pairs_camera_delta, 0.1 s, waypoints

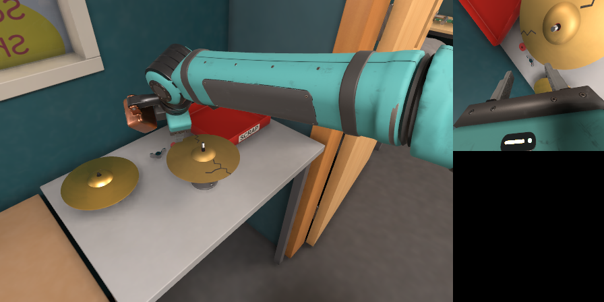R -131 -66 703, -18 32 93, 27 93 -27, 64. Camera 587, 2 -77 -64

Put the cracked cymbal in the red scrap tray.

position x=+19 y=+37 z=-52 rotation rx=+13.0 ry=+7.1 rz=+10.6
